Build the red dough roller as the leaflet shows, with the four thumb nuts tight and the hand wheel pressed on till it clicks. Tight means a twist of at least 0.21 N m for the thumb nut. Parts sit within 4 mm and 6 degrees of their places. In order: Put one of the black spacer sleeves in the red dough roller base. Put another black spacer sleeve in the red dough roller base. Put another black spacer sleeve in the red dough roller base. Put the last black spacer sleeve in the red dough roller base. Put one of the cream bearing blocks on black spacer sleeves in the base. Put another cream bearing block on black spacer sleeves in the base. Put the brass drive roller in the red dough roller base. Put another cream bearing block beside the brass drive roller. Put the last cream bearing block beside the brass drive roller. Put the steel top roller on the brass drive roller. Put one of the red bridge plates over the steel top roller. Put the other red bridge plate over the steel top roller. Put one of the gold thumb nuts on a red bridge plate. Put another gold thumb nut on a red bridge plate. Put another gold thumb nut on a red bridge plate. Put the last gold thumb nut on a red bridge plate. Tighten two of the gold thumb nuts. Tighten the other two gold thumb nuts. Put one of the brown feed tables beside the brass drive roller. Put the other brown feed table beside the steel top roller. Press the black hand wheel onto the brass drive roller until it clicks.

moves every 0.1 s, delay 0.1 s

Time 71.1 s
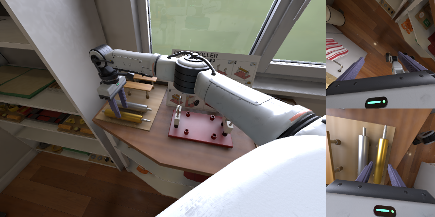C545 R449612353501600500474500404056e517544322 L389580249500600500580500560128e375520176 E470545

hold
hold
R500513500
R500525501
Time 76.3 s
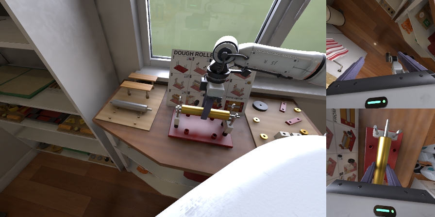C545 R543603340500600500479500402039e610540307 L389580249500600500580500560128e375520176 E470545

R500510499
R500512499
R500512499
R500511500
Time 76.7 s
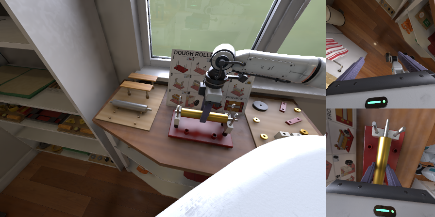C545 R543609340500600500479500402039e610541307 L389580249500600500580500560128e375520176 E470545

R500506500
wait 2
R500500500500500500510
R500500500500500500508
hold
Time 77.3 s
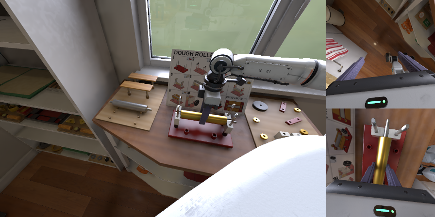C545 R543611340500600500479500402039e610541307 L389580249500600500580500560128e375520176 E470545

hold
hold
hold
R500498500
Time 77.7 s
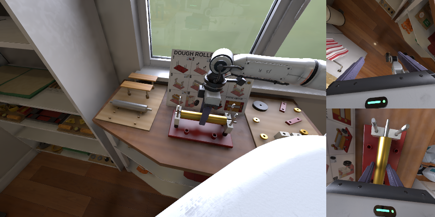C545 R543611340500600500479500402047e610541307 L389580249500600500580500560128e375520176 E470545

R500485500
R501470498
R508462488
R517463478500499500500
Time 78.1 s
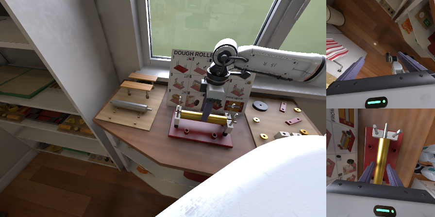C545 R543602339500600500479500402047e610540306 L389580249500600500580500560128e375520176 E470545

R530472475
R541483478
R547492482499499500500
R550499485
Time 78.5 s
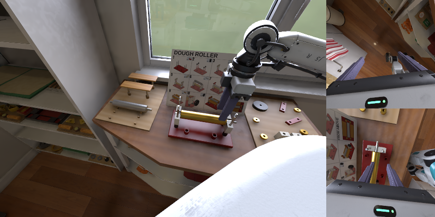C545 R560591328499600501480501402047e623538288 L389580249500600500580500560128e375520176 E470545

R551503488e520502451
R551505490499499499500e516504452
R552506492e511503455
R552507492500499499500e508501456
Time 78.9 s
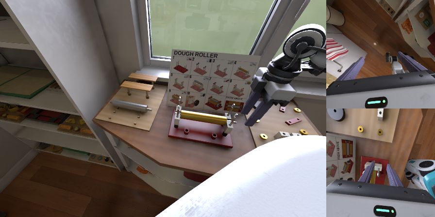C545 R583593324499600500481500402047e630539266 L389580249500600500580500560128e375520176 E470545

R551506491500499499500e505501460
R551506491500499499500e500503464
R551508492
R551510494500499499500
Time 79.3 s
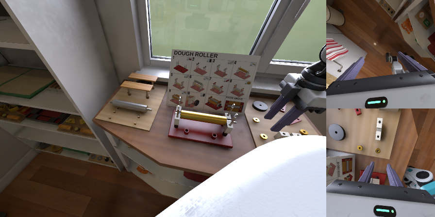C545 R605596320499600500483500402047e631540250 L389580249500600500580500560128e375520176 E470545

R550513496
R548517499500499499500e499503489 Le500499500
R543522503500499499500e500504497
R536525506e500504503 Le499503500
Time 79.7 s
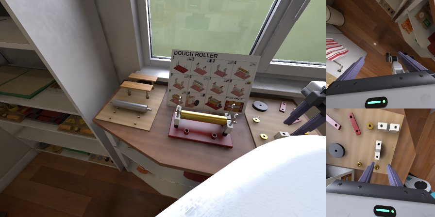C545 R626604319499600500484500401047e630540244 L388579249500600500580500560128e375520176 E470545

R526523507500499499500
R516518508
R507511505
hold
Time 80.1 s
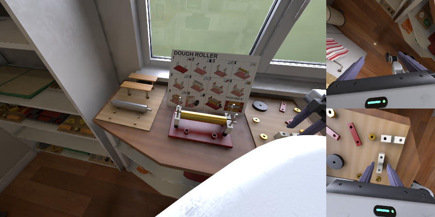C545 R634612322500600500485500401047e630541247 L389580249500600500580500560128e375521176 E470545

hold
hold
R500511500500500500491
R500521500
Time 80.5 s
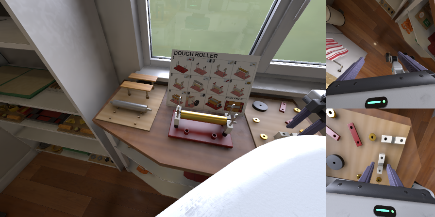C545 R634614322500600500485500401047e630541247 L389580249500600500580500560128e375521176 E470545

R500522500e500505501
R500517500e500507500 Le501497500
R500510500
hold
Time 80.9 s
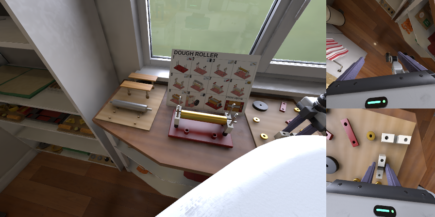C545 R634621322500600500485500401038e630543248 L388580249500600500580500560128e375520176 E470545

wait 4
R500500500500500500462
hold
hold
hold
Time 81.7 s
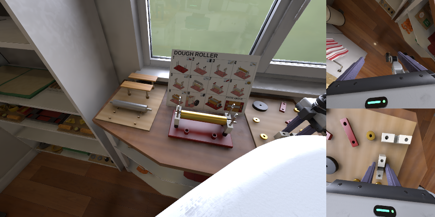C545 R634622322500600500485500401038e630543248 L389580249500600500580500560128e375520176 E470545

hold
hold
hold
hold
R497492498
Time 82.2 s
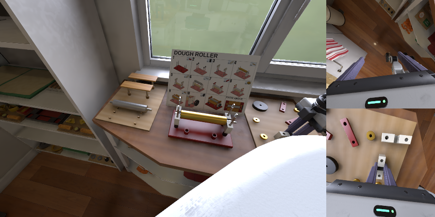C545 R634622322500600500485500401021e630543248 L389580249500600500580500560128e375520176 E470545

R492478493
R485466487
R480458483e498494482
R477456481e498495482
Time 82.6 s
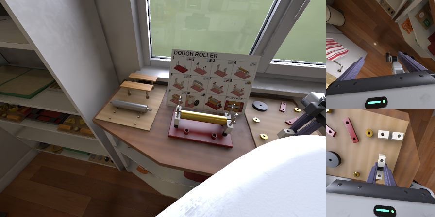C545 R630611318501600500485500401021e630541244 L389580249500600500580500560128e375520176 E470545

R474456481500499501500e498494485
R470458483499495501500e499495492
R466462488499490501500e500487499 Le500499500
R462469495499487501500e501482505
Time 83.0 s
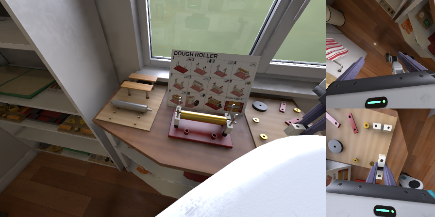C545 R618592310500600501490501400021e629539237 L389580249500600500580500560128e375520176 E470545

R459476501499484500500e502480514
R457482506499482500500e502480523
R457488510500481501500e501481527
R457493514500481501500e501485532
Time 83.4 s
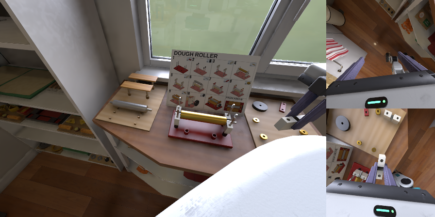C545 R600582311501600500515500401021e629530243 L389580249500600500580500560128e375520176 E470545

R457496516500481501500
R457498517500481501500
R458498517500482501500
R458499517500482501500
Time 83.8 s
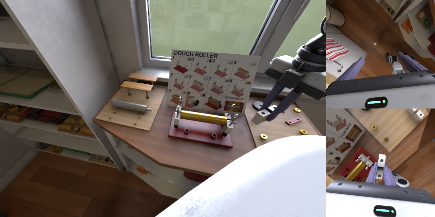C545 R579580319501600500546500411021e629528266 L389580249500600500580500560128e375520176 E470545

R458499518500482501500
R458499518500482501500
R458498517500481500500
R458498517500481500500
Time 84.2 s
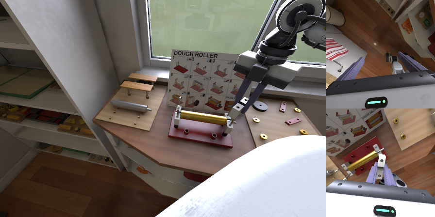C545 R560580327500600500569500428021e621535290 L389580249500600500580500560128e375520176 E470545

R458499518501482500500
R458499517501482500500e466516544
R458498517501482501500e463510539
R458499517500482501500e464503533
